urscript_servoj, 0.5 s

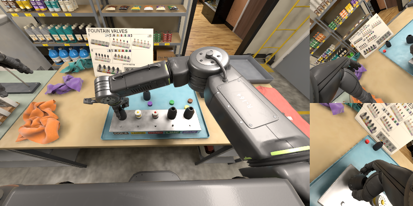R joints 95 -7 -102 91 74 -80 101, 406 158 84, -29 1 -96, 96 1 -29, 39, tips 13 14 104, 21 64 105, 6 66 105, -8 36 47, -18 35 42. L joints 45 114 -24 124 103 -65 24, 382 403 307, 0 0 -100, -100 0 0, 81, tips 13 10 103, 18 -89 104, 3 -89 105, -11 -90 102, -24 -88 86. Torso joints 666. Base. Head -1 53. Camera 127 2 527, 60 -2 -80, -2 -100 0
servoj([1.6506, -0.1196, -1.7794, 1.5967, 1.2931, -1.3977, 1.7675]) # right
rq_move(133) # right
set_thumb([0.013, 0.014, 0.104]) # right
set_index([0.021, 0.064, 0.105]) # right
set_middle([0.006, 0.066, 0.105]) # right
set_ring([-0.008, 0.036, 0.047]) # right
set_little([-0.018, 0.035, 0.042]) # right
servoj([0.7845, 1.9889, -0.4135, 2.1580, 1.7965, -1.1365, 0.4217]) # left
rq_move(0) # left
set_thumb([0.013, 0.010, 0.103]) # left
set_index([0.018, -0.089, 0.104]) # left
set_middle([0.003, -0.089, 0.105]) # left
set_ring([-0.011, -0.090, 0.102]) # left
set_little([-0.024, -0.088, 0.086]) # left
set_torso([0.666])
set_base([0.000, 0.000, 0.0000])
set_head([-0.0244, 0.9244])

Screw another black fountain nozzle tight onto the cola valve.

servoj([1.6765, -0.1367, -1.8042, 1.5866, 1.3307, -1.4092, 1.8574]) # right
rq_move(181) # right
set_thumb([0.020, 0.031, 0.101]) # right
set_index([0.018, 0.055, 0.104]) # right
set_middle([0.005, 0.055, 0.103]) # right
set_ring([-0.008, 0.035, 0.047]) # right
set_little([-0.018, 0.035, 0.043]) # right
servoj([0.7836, 1.9887, -0.4117, 2.1600, 1.7956, -1.1368, 0.4242]) # left
set_base([0.000, 0.000, -0.0001])
